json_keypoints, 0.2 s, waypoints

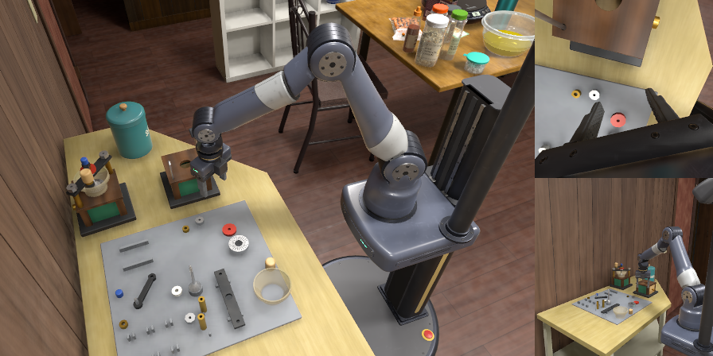R 525 -178 114, 1 -8 -100, -84 -55 3, 68. Base. Camera 645 656 977, -22 -67 -71, -95 33 -1
{"arm": {"points": [523.9, -169.0, 233.5, 562.2, -154.3, 112.4, 488.3, -202.6, 115.3]}, "base": [0.0, 0.0, 0.000]}

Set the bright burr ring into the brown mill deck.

{"arm": {"points": [516.3, -115.5, 219.2, 547.4, -88.3, 98.2, 487.5, -153.1, 100.4]}}
